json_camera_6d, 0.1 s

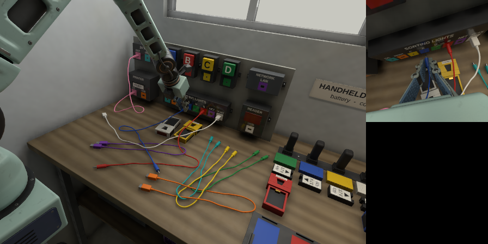R 1 -67 928, 23 47 85, 86 32 -41, 11. Base. Camera 1307, 8 -85 -52
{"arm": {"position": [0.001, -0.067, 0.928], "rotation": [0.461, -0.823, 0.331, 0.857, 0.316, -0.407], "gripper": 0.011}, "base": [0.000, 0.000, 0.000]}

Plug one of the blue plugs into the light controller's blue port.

{"arm": {"position": [0.003, -0.070, 0.932], "rotation": [0.460, -0.824, 0.331, 0.857, 0.316, -0.406], "gripper": 0.000}, "base": [0.000, 0.000, 0.000]}
